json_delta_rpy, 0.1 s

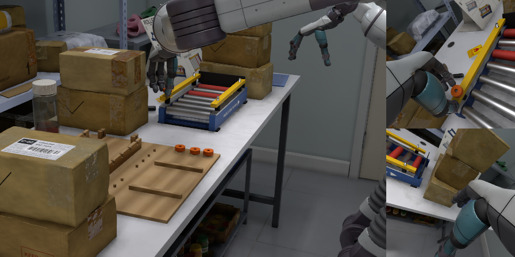R 305 -561 168, 0 0 -100, 94 -34 0, 119, tips 21 -14 152, 30 130 154, 6 130 155. L 735 -153 113, 0 -1 -100, -79 62 0, 33, tips 21 -31 153, 33 -85 155, 9 -85 155. Base. Camera 147 1512 617, 26 -90 -34, -96 -29 3

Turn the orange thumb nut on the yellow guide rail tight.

{"left": {"grip": 0.27}}
